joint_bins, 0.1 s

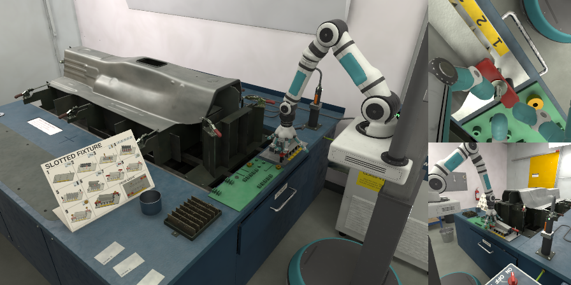R joints 6 39 123 -5 18 -91, 472 -47 84, 0 -3 -100, 0 100 -3, 28, tips 0 -22 132, 112 -37 130, 13 18 133, -13 18 133, -112 -37 129. Torso joints 744. Base. Camera -166 1357 996, 54 -68 -50, -78 -62 0

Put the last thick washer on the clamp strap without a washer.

125 125 128 128 131 123 46 128 128 128 128 128 128 128 128 128 128 128 128 128 128 128 128 128 128 128
